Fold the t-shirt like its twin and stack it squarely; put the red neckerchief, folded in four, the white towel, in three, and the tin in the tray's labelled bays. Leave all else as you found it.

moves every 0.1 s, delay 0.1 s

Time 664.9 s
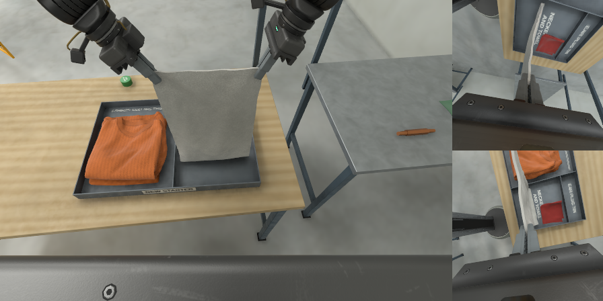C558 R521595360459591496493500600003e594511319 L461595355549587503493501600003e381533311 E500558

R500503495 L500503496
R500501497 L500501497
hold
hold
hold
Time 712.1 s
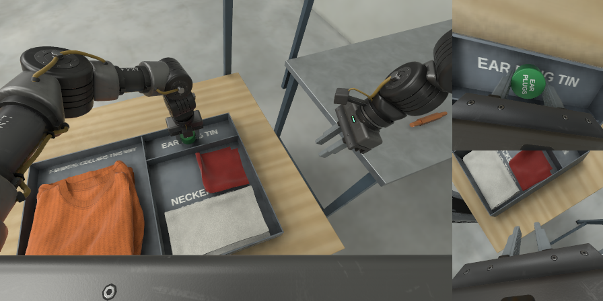C558 R561621324458591500500500600028e640534294 L467670366497599510595500532054e426571328 E500558

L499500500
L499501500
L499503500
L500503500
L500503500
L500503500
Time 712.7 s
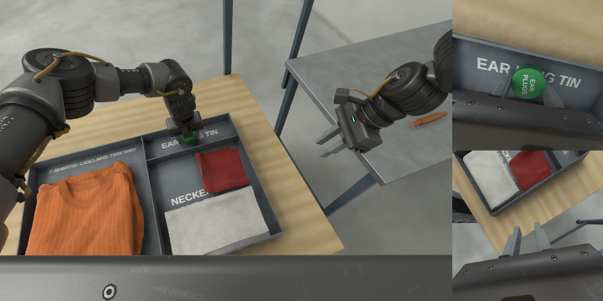C558 R561621324458591500500500600028e640534294 L467672366496599510595500532054e426572328 E500558

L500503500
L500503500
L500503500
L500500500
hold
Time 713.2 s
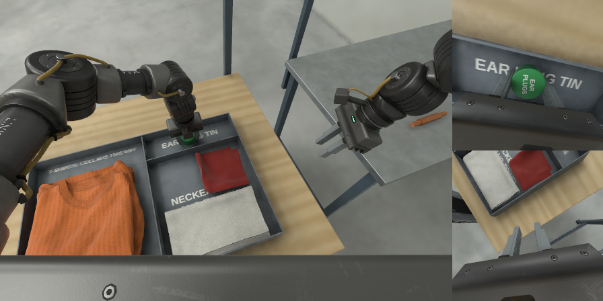C558 R561621324458591500500500600028e640534294 L467673366497599510595500532054e427573328 E500558

hold
hold
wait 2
L500500500500500500512
hold
L500499500499499500520
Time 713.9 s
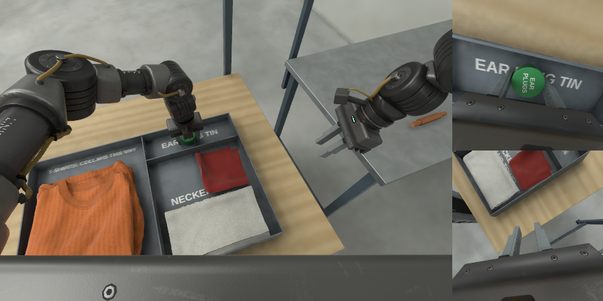C558 R561621324458591500500500600028e640534294 L467672366497599510595500532073e427573328 E500558

hold
L500498500
hold
L500497500
L500493500
